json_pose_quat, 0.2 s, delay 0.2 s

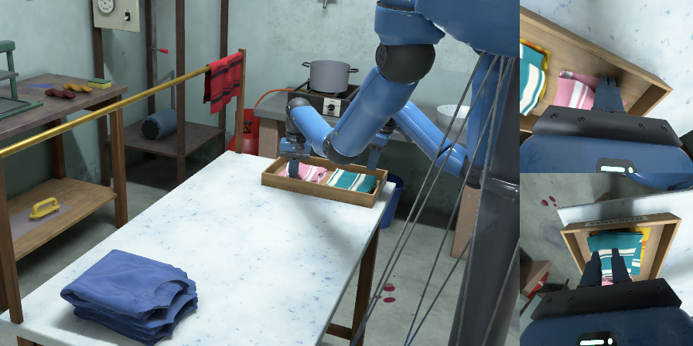R 371 -206 94, 18 -5 -98, -40 91 -12, 22. L 562 -53 30, 1 1 -100, 81 59 1, 2. Base. Camera -499 1269 759, 62 -68 -39, -72 -69 5
{"right": {"position": [0.371, -0.206, 0.094], "rotation": [0.082, -0.211, 0.973, -0.042], "gripper": 0.022}, "left": {"position": [0.562, -0.053, 0.030], "rotation": [0.002, 0.452, 0.892, 0.005], "gripper": 0.002}, "base": [0.000, 0.000, 0.000]}

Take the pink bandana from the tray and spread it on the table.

{"left": {"position": [0.564, -0.058, 0.081], "rotation": [0.025, 0.482, 0.875, 0.044], "gripper": 0.000}}
